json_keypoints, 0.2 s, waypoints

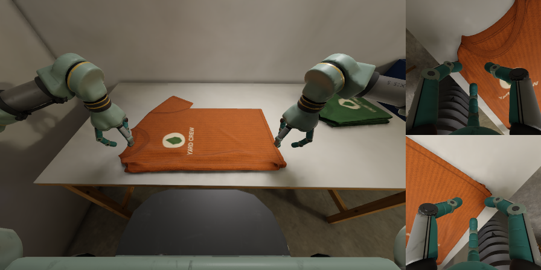R 425 -298 911, 0 0 -100, -100 0 0, 49, tips 0 -32 147, 28 16 146, -28 16 147. L 427 291 911, 0 0 -100, 100 -1 0, 49, tips 0 32 146, 28 -16 147, -28 -16 146. Base. Head 0 48. Camera 104 0 1299, 67 0 -74, 0 -100 0
{"right": {"points": [424.6, -297.9, 1031.5, 458.9, -297.9, 911.5, 390.3, -297.9, 911.5], "thumb": [0.0, -32.2, 146.6], "index": [28.0, 16.3, 146.5], "middle": [-27.8, 16.3, 146.9]}, "left": {"points": [427.2, 291.0, 1031.4, 461.6, 290.8, 911.4, 392.8, 291.5, 911.4], "thumb": [0.0, 32.4, 146.4], "index": [28.0, -16.0, 146.6], "middle": [-28.2, -16.0, 146.5]}, "base": [0.0, 0.0, 0.000], "head": [0.001, 0.836]}

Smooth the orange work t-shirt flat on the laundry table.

{"right": {"points": [458.9, -297.6, 1028.9, 491.0, -292.0, 908.8, 426.0, -303.5, 909.0], "thumb": [0.0, -29.7, 145.7], "index": [26.9, 15.1, 146.9], "middle": [-27.2, 15.5, 147.1]}, "left": {"points": [462.0, 290.9, 1029.5, 492.4, 287.8, 909.5, 431.4, 294.3, 909.5], "thumb": [0.0, 31.0, 146.7], "index": [26.5, -15.8, 146.4], "middle": [-26.8, -15.8, 146.3]}, "base": [-0.3, -0.2, 0.000], "head": [-0.001, 0.836]}
